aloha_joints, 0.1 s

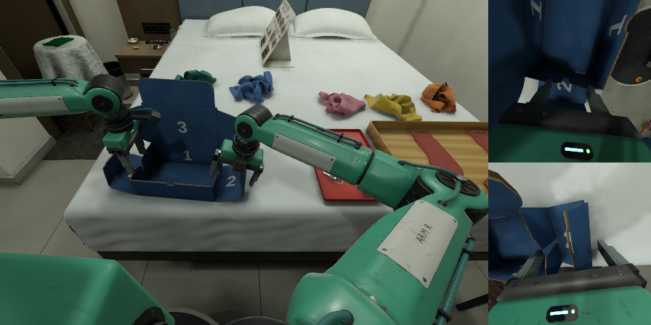R joints 73 51 -80 112 86 -77 60, 536 -183 747, 1 26 -97, -2 -97 -26, 110. L joints 89 33 -92 106 88 -87 -18, 546 98 789, 0 -1 -100, -100 2 0, 69. Torso joints 465. Base. Camera 99 -236 1262, 70 3 -72, 6 -100 2
[1.551, 0.570, -1.614, 1.849, 1.539, -1.512, -0.308, 0.63, 1.273, 0.884, -1.401, 1.946, 1.494, -1.346, 1.055, 1.00, 0.465, 0.000, 0.000, 0.000]

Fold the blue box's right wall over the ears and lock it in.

[1.541, 0.570, -1.624, 1.853, 1.524, -1.503, -0.303, 0.63, 1.265, 0.868, -1.405, 1.943, 1.479, -1.340, 1.077, 1.00, 0.464, 0.000, 0.000, 0.000]
